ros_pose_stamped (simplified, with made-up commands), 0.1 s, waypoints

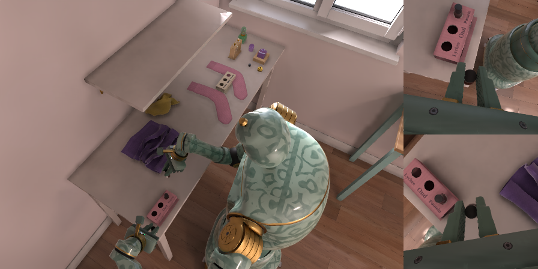R 450 12 133, 35 35 -87, 72 -69 1, 17. L 387 253 132, -4 -64 -77, -100 8 -1, 17. Base. Camera 124 449 1226, 20 -52 -83, -92 -38 2
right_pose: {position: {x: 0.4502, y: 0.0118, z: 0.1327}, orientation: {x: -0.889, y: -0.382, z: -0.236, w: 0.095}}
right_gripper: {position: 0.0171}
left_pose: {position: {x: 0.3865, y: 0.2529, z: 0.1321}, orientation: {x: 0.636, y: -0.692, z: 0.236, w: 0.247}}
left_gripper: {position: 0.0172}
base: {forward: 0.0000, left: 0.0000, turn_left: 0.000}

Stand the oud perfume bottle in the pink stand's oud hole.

right_pose: {position: {x: 0.4316, y: 0.0940, z: 0.1327}, orientation: {x: -0.825, y: -0.503, z: -0.221, w: 0.130}}
right_gripper: {position: 0.0102}
left_pose: {position: {x: 0.3769, y: 0.2718, z: 0.1289}, orientation: {x: 0.627, y: -0.701, z: 0.232, w: 0.251}}
left_gripper: {position: 0.0104}
base: {forward: 0.0002, left: -0.0003, turn_left: 0.000}
